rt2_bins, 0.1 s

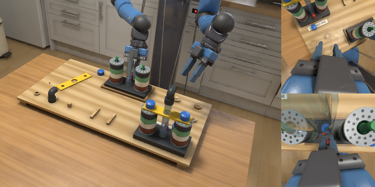R 388 -3 85, 46 8 -88, 17 -99 0, 14. L 430 247 192, 41 -28 -87, -57 -82 0, 37. Base. Camera 1306 383 741, -75 -27 -60, -40 91 8

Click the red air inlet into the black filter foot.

0 128 128 128 128 128 128 234 128 128 128 128 128 128 154 128 128 128
